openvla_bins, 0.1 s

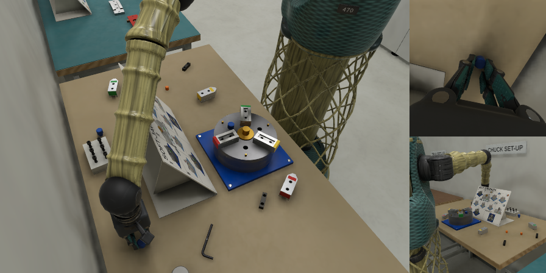R -180 273 815, 0 65 76, -90 33 -28, 20. Base. Camera 832, 1 -65 -76

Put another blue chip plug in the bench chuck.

130 123 123 128 128 128 0 128 128 128
